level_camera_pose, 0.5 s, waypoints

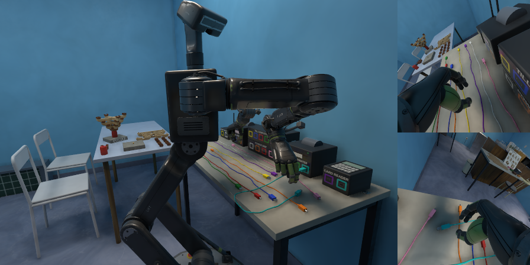R 326 367 724, 14 99 0, -6 1 -100, 25, tips 15 27 124, 24 67 125, 6 67 125, -10 40 66, -21 39 59. L 206 348 1194, 4 99 13, 56 8 -83, 27, tips 15 -26 124, 23 -68 125, 6 -68 125, -10 -40 66, -22 -39 59. Base. Camera 444, -1 24 97, 100 5 0
R582592431514599500494501400025t500500500i500500500m500500500r500500500l500500500 L552587548504599513556508417027t500500500i500500500m500500500r500500500l500500500 B500500500

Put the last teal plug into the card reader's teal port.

R587604430512599507547500412024 Li501499500
